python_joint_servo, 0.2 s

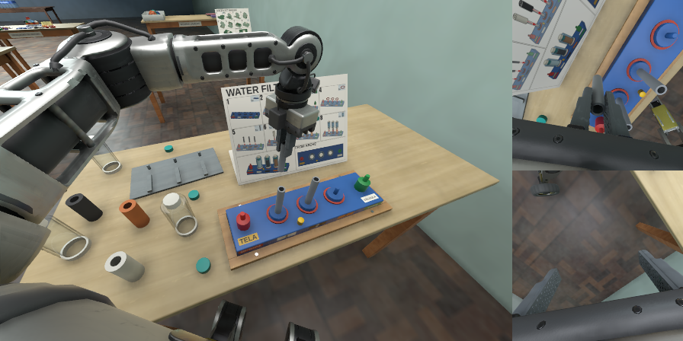R joints 138 90 -119 112 -83 107 -72, 329 -431 228, 1 0 -100, 100 9 1, 110. L joints 97 18 -92 83 -83 92 26, 474 42 181, -1 0 -100, -64 -77 0, 17. Torso joints 349. Base. Head 15 46. Camera 118 21 463, 67 18 -72, 26 -97 0
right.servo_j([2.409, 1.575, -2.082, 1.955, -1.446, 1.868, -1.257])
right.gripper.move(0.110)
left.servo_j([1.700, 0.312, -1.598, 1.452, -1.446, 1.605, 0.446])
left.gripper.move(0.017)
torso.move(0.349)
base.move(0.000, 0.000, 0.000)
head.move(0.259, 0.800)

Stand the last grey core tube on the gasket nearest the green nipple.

right.servo_j([2.409, 1.576, -2.083, 1.955, -1.446, 1.867, -1.257])
left.servo_j([1.695, 0.108, -1.606, 1.270, -1.446, 1.588, 0.466])
left.gripper.move(0.010)
torso.move(0.350)
head.move(0.258, 0.799)
